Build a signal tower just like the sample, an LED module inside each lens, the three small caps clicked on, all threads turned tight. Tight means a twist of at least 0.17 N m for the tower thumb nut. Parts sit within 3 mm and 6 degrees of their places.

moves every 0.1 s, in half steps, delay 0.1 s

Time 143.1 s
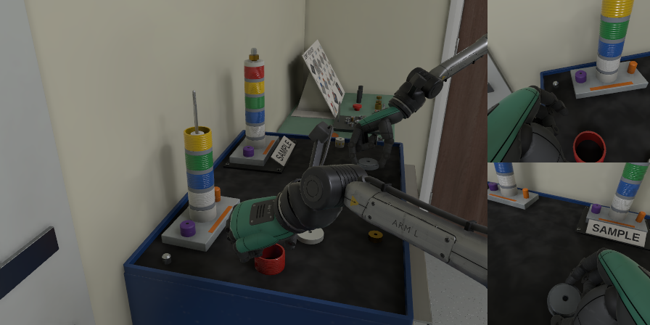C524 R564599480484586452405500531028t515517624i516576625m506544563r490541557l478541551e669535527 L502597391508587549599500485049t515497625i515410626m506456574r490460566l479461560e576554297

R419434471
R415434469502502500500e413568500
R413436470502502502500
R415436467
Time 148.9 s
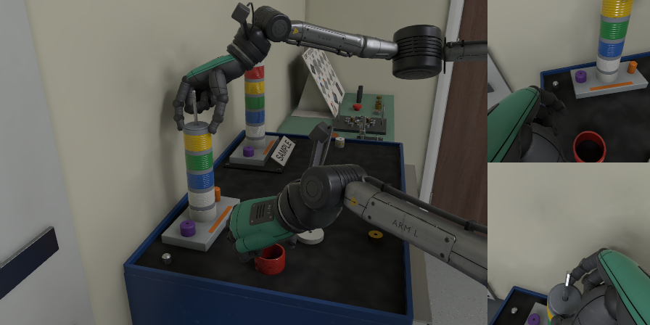C524 R475561433482586453406499534030t515516624i515577626m506545562r489543556l478542551e585541476 L502597391508587549599500485049t515497625i515410626m506456574r490460566l479461560e576553298

R500502500500506500500t500498500i500502500
R502498502500504500500t500498500i500502500
R503496508t500495500i500505500m500499502r500499502l500499501
R506496515500502500500t500497500m500499506r500498504l500498504
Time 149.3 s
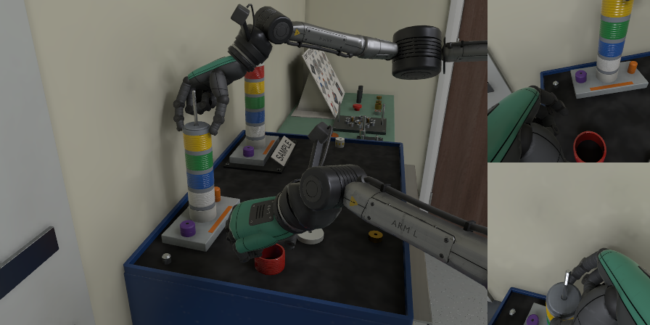C524 R475562433481586454407499537033t515514624i515579626m506545563r489543556l478542551e585542476 L502597391508587549599500485049t515497625i515410626m506456574r490460566l479461560e576553298

R517496534r500499503l501497504
R529500552m500500506r500499506l501499505
R546508568500502500500m500500506
R559518579500506498500m500500505r500500504l501500503
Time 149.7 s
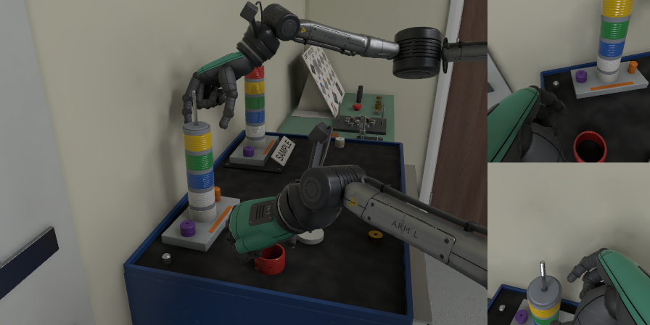C524 R480561442480587454408499538037t515511624i515583626m506544570r490541562l478539556e588543484 L502597390508587549599500485049t515497625i515410626m506456574r490460566l479461560e576553298

R568522582500506498500
R570524581500506500500r500500502l500500502
R569528579500506500500
R569530577500506498500l500500501
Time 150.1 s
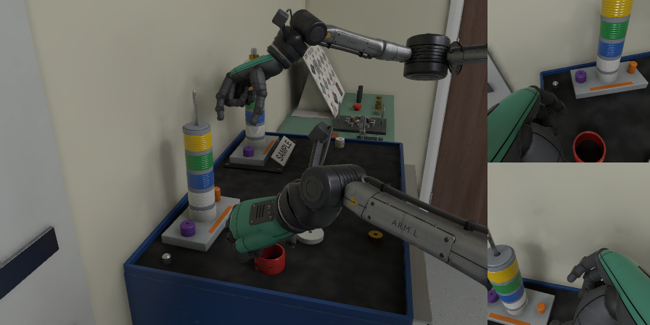C524 R494567460477587456410499544037t515511624i515583626m506544574r490541565l478539559e601549502 L502597391508587549599500485049t515497625i515410626m506456574r490460566l479461560e576553298

R569530577500506498500e579520558
R569528577500504498500
R571530577500504498500
R571530579498506498500
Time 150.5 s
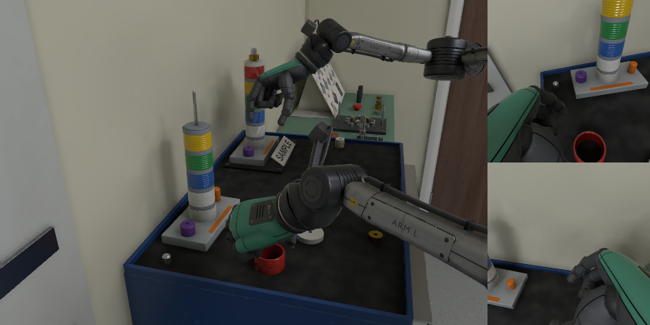C524 R509573477475587457412499548037t515511624i515583626m506544574r490541566l478539559e618553515 L502597391508587549599500485049t515497625i515410626m506456574r490460566l479461560e576553297

R569528577498506498500
R569530577500506498500
R569530577500506500500
R569530575500506500500
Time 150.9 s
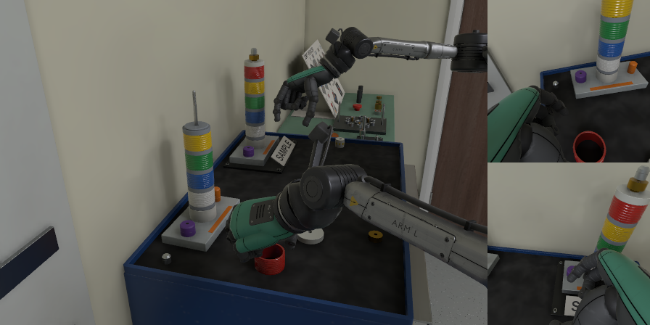C524 R525580494474587457415500552037t515511624i515583626m506544574r490541566l478539559e638551524 L502597391508587549599500485049t515497625i515410626m506456574r490460566l479461560e576553298

R571530575500506498500
R571530575500506498500
R569530577500506500500
R569530575500506500500
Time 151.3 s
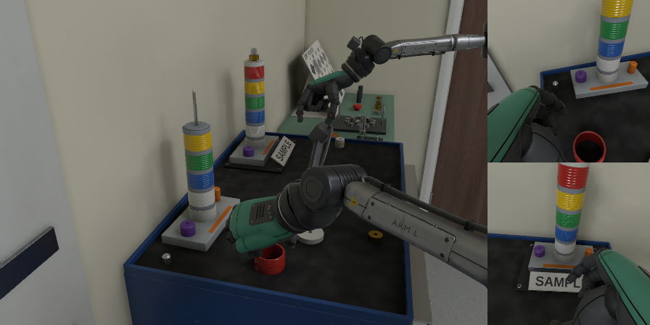C524 R540586511471587459417499556037t515511624i515583626m506544574r490541566l478539559e657544528 L502597391508587549599500485049t515497625i515410626m506456574r490460566l479461560e576553297

R569530575500506498500
R569530575500506498500
R564528570500506500500
R557524561500504500500
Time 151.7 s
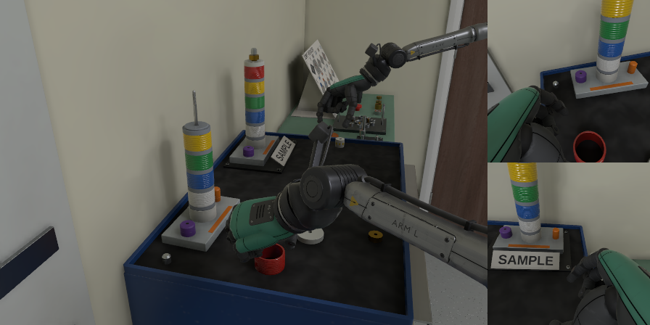C524 R555593527470587461420499560037t515511624i515583626m506544574r490541566l478539559e670533526 L502597391508587549599500485049t515497625i515410626m506456574r490460566l479461560e576553297

R543518549498504500500
R531512536
R517506518
R505502505
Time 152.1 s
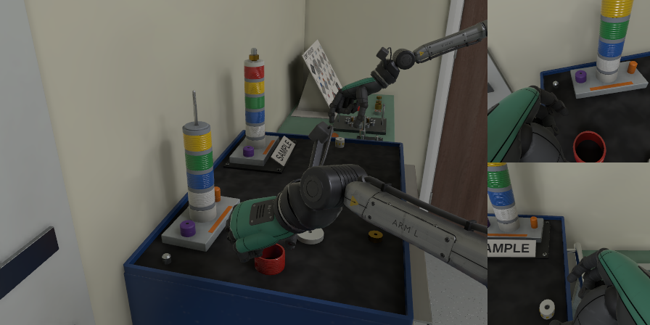C524 R564597537468586461422499562037t515511624i515583626m506544574r490541566l478539559e676527525 L502597391508587549599500485049t515497625i515410626m506456574r490460566l479461560e576553297

hold
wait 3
R500500498
hold
hold
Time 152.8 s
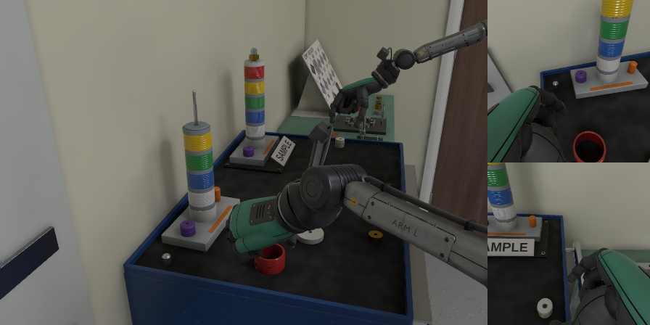C524 R564597537468586461422500562037t515511624i515583626m506544574r490541566l478539559e676527525 L502597391508587549599500485049t515497625i515410626m506456574r490460566l479461560e576553298

R500500500
hold
R498504498t500503500i500498500
R490522483t500505500i500496500
R483542468t500505500i500496500
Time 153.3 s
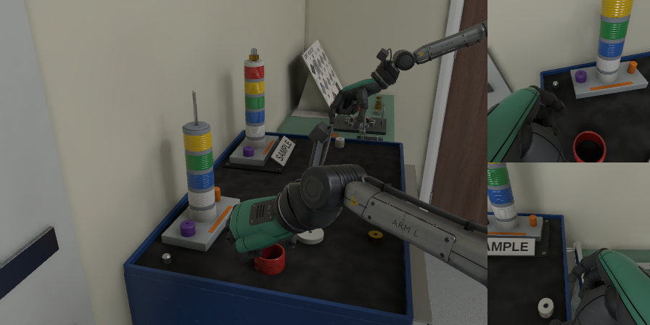C524 R563598536468586461422499562035t515512624i515582626m506544574r490541566l478539559e676527525 L502597391508587549599500485049t515497625i515410626m506456574r490460566l479461560e576553298

R484544470t500504500i500495500
R487536480t500504500i500495500
R492524489i500494500
R499516496t500504500i500494500
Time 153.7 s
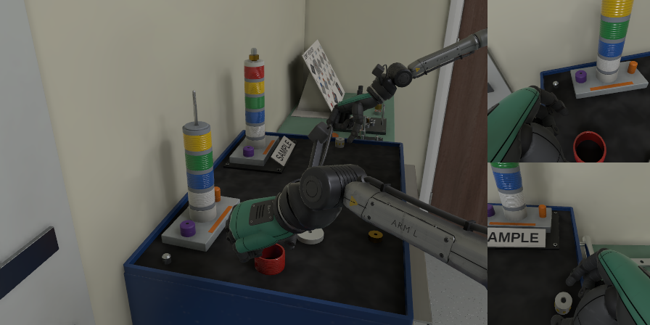C524 R560607531469586460421500562027t515518624i515575626m506544574r490541566l478539559e672532526 L502597391508587549599500485049t515497625i515410626m506456574r490460566l479461560e576553298

Rt500504500i500494500
R500502502t500504500i500494500
Rt500504500i500494500
Rt500504500i500494500
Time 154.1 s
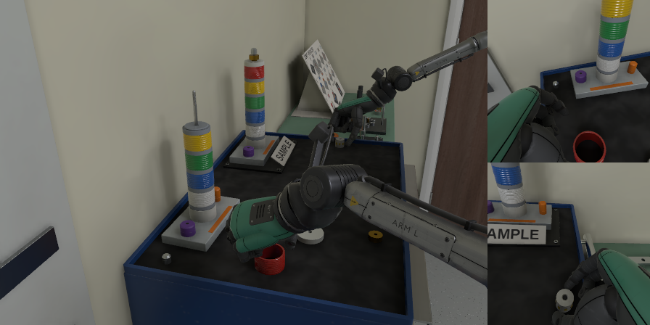C524 R560608531468586461422500562019t515522624i515568626m506544574r490541566l478539559e671533526 L502597391508587549599500485049t515497625i515410626m506456574r490460566l479461560e576553298

Rt500504500i500494500
Rt500504500i501493500
Rt500504500i501493500
Rt500503499i500496498
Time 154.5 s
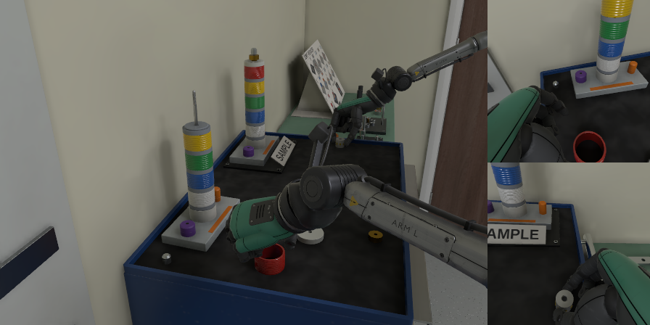C524 R560608531468586461422500562012t515526625i516562626m506544574r490541566l478539559e671533526 L502597391508587549599500485049t515497625i515410626m506456574r490460566l479461560e576553298

Rt501509498i501491497m500500498r500500499l501500499
Rt501515496i502487495m500500497r500500497l501500497
Rt501515496i502486495m500500497
Rt501516496i502485495m500500497r500500497l501500497
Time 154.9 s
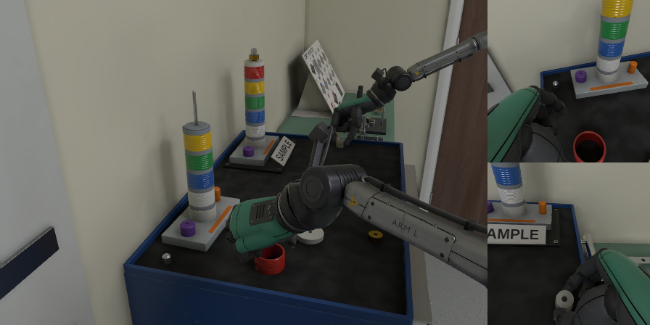C524 R560608531468586461422500562010t515527624i516560625m506544571r490541563l479539557e671533526 L502597391508587549599500485049t515497625i515410626m506456574r490460566l479461560e576553298

Rm500500497r500500497
Rm500500497l501501498
R500490500m500500497r500501497l500500498
R500474498
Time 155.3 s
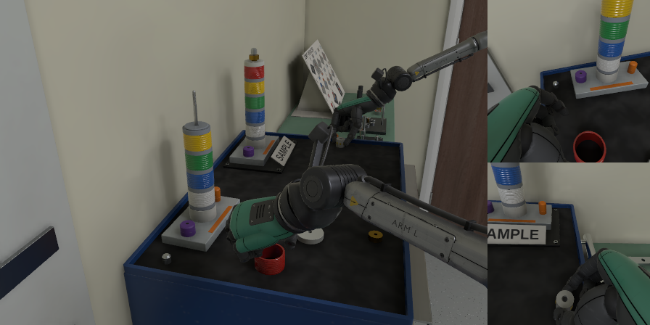C524 R560608531468586461422500562010t515527624i516560626m507544568r490541560l479540555e671533526 L502597391508587549599500485049t515497625i515410626m506456574r490460566l479461560e576553298

R493458491m500500497r500501497l500500498
R479446479500498498500
R462440461502496498500m500500497r500501498
R448440447500494500500m500501498l500501499
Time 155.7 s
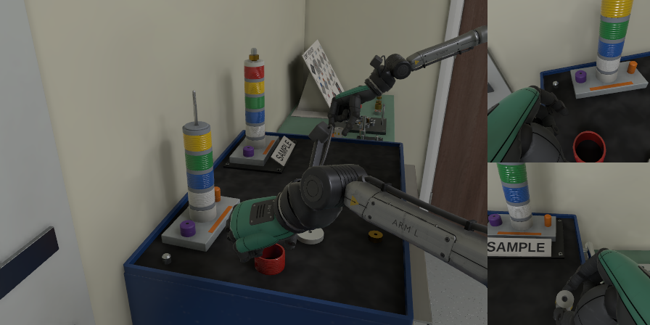C524 R557598527469587461421500561010t515527624i516560626m507544565r490542557l479540552e672532526 L502597391508587549599500485049t515497625i515410626m506456574r490460566l479461560e576553298

R439442438500492500500
R436442434500492500500
R436444432500492502500
R434448432500492502500m500500499r500501499l500501499e432540501
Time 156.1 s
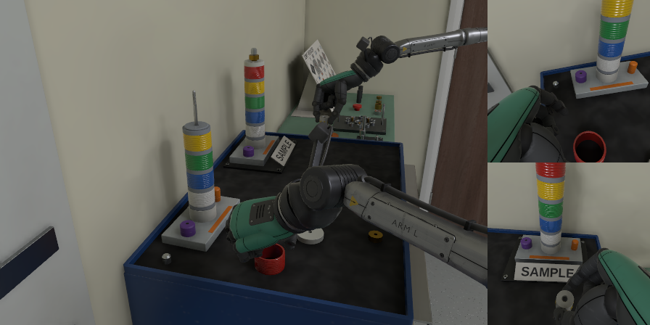C524 R543586513472587459418500557011t515527624i516560626m507545563r490542557l478540552e664539527 L502597391508587549599500485049t515497625i515410626m506456574r490460566l479461560e576553298

R434448432500492500500
R434448430500492500500
R434450430500494500500
R434450432500494502500
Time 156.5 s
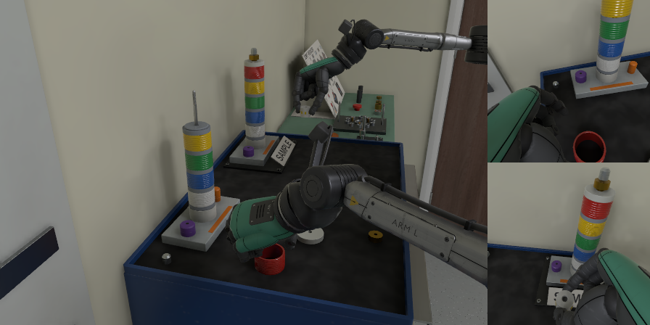C524 R529574498474586457414500552011t515527624i516560626m507545562r490543556l478541551e647547527 L502597391508587549599500485049t515497625i515410626m506456574r490460566l479461560e576553298

R434450430500492502500
R434450430500492500500
R434450430502492500500
R436452430502492502500
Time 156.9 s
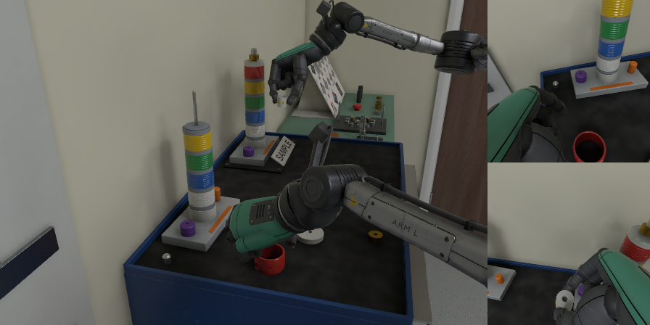C524 R514563483477586455411500546011t515527624i516560626m507545562r490543556l478541551e627550521 L502597391508587549599500485049t515497625i515410626m506456574r490460566l479461560e576553298

R436452430500494502500
R434450430500494502500
R434452428500492502500
R434452428500492500500
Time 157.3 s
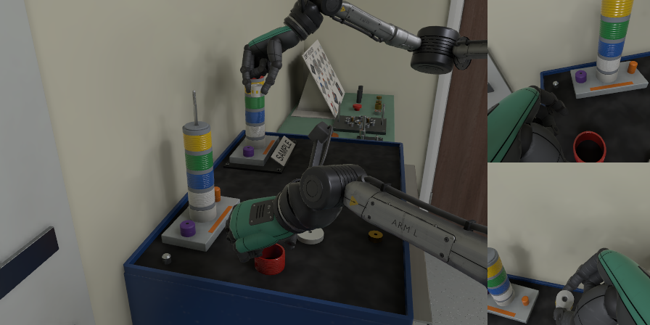C524 R500553467479587455409500541011t515527624i516560626m507545562r490543556l478541551e608547510 L502597391508587549599500485049t515497625i515410626m506456574r490460566l479461560e576553298

R434452430500494502500
R436452428500494502500
R440456430500494502500
R445462435500494502500
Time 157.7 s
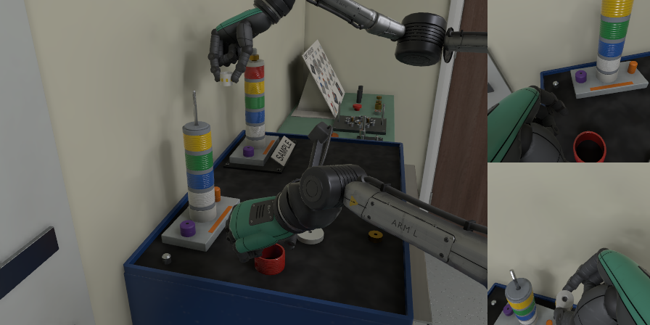C524 R486543451483587453406500535011t515527624i516560626m507545562r490543556l478541551e593538494 L502597391508587549599500485049t515497625i515410626m506456574r490460566l479461560e576553298

R456474443500496502500
R470488456500498502500
R482498472498498502500
hold
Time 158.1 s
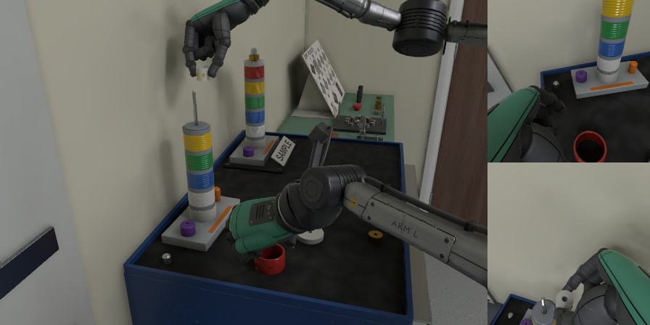C524 R477538439484587453405500532011t515527624i515560626m507545562r490543556l478541551e585529476 L502597390508587549599500485049t515497625i515410626m506456574r490460566l479461560e576553298

hold
R500498502
hold
hold
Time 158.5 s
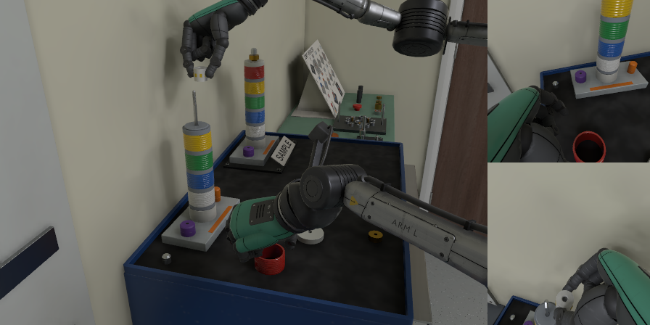C524 R477538439484586452405500532011t515527624i515560626m507545562r490543556l478541551e585529476 L502597391508587549599500485049t515497625i515410626m506456574r490460566l479461560e576553298

R494502485
R488504469
R489506467
R493506477
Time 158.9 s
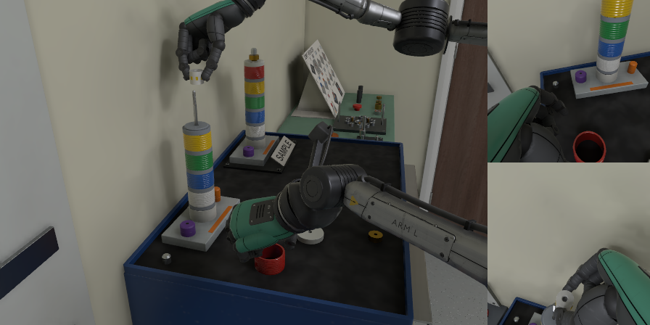C524 R475539435484586452405500532011t515527624i516560626m507545562r490543556l478541551e584528473 L502597391508587549599500485049t515497625i515410626m506456574r490460566l479461560e576553298

R496506488
R497506496
R500512498
R500514498
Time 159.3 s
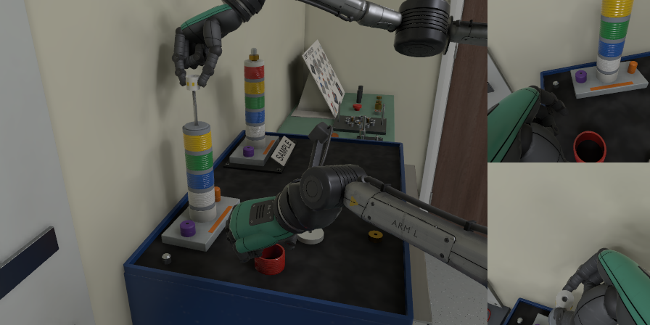C524 R474541433484586452405500532011t515527624i515560626m507545562r490543556l478541551e583528470 L502597391508587549599500485049t515497625i515410626m506456574r490460566l479461560e576553298

R500510500
hold
R502500500
hold
R502502500 L502502502t500498500i500502500
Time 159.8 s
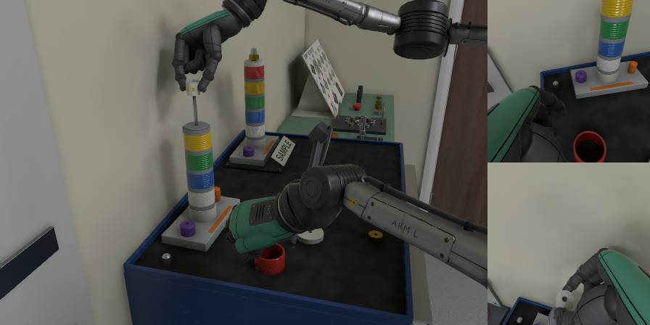C524 R474542432484586452405499532011t515527624i515560626m507545562r490543556l478541551e583529471 L502597391508587549599500485049t515497625i515410626m506456574r490460566l479461560e576553298

R500514500 L510518515t500496500i500504500
R500528502 L520534526t500496500i500504500
R500542502 L518536526t500496500i500504500
R500550502 L511528521t500496500i500504500
